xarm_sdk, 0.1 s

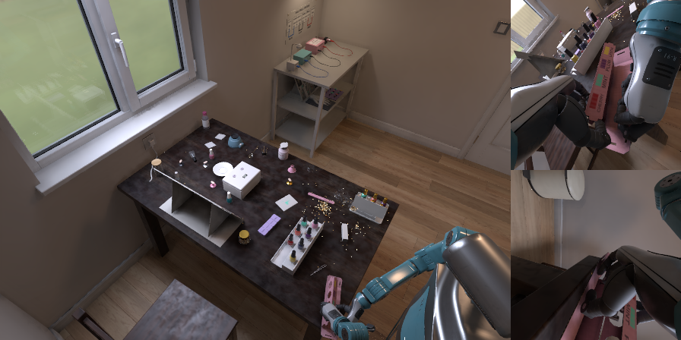R 369 -6 753, 76 14 -63, -18 98 0, 22, tips 17 22 106, 17 73 108, 6 43 74. L 383 28 799, 2 -2 -100, -77 63 -3, 24, tips 16 -20 105, 16 -74 108, 6 -43 73. Base. Camera 454 541 2058, 31 -64 -71, -90 -44 0
right.set_servo_cartesian([369.1, -5.5, 752.9, -179.7, 50.9, -169.5])
right.set_gripper_position(191)
right.move_thumb(16.6, 21.6, 105.8)
right.move_index(16.5, 72.8, 107.5)
right.move_middle(6.2, 43.5, 74.0)
left.set_servo_cartesian([383.1, 28.4, 798.6, -178.3, 0.0, -129.3])
left.set_gripper_position(209)
left.move_thumb(15.6, -20.1, 105.4)
left.move_index(16.3, -74.2, 108.0)
left.move_middle(6.3, -43.3, 73.5)
base.move(0.0, 0.0, 0.0)

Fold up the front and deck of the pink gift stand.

right.set_servo_cartesian([367.5, -7.3, 741.7, -179.6, 50.1, -169.7])
right.set_gripper_position(209)
right.move_thumb(25.6, 20.5, 106.9)
right.move_index(16.6, 74.5, 108.6)
right.move_middle(6.2, 43.4, 74.1)
left.set_servo_cartesian([393.2, 34.7, 797.6, -179.5, -0.1, -135.8])
left.set_gripper_position(230)
left.move_thumb(15.6, -17.1, 105.4)
left.move_index(16.0, -74.8, 107.9)
left.move_middle(6.3, -42.6, 74.2)
base.move(0.1, -0.1, 0.0)
